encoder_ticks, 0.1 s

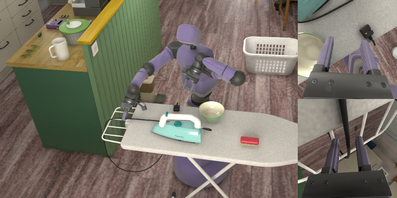R joints 88 5 -70 44 -127 62 -89, 594 -27 884, 58 12 -80, 61 58 53, 26. L joints 149 73 -94 141 -78 96 65, 295 198 1053, 56 3 -83, -2 -100 -5, 44. Torso joints 272. Camera 1345 1321 2194, -45 -65 -61, -77 63 -9
3044,2109,1251,2548,605,2752,1033,26,3744,2884,982,3649,1161,3139,2789,44,272

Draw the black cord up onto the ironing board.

3043,2104,1251,2537,605,2743,1029,21,3762,2922,1035,3629,1298,3144,2635,44,272
